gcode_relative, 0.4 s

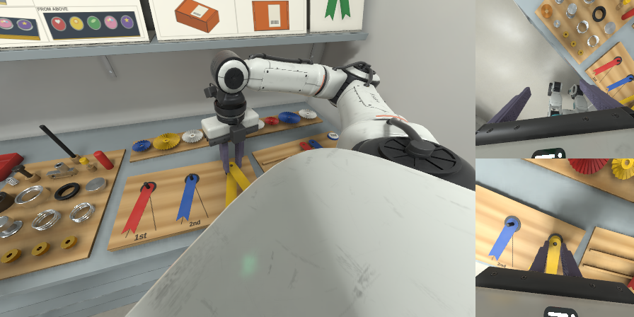R 330 -304 56, 0 0 -100, -40 -92 0, 30. L 382 198 248, 0 0 -100, 30 -95 0, 128. Base. Head -52 46. Camera 120 -63 415, 43 -55 -72, -78 -62 0

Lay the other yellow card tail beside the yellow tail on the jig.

T1 G91 G1 X-1.4 Y0.2 Z-5.9 A-0.4 B-0.3 C-1.5 S24.5
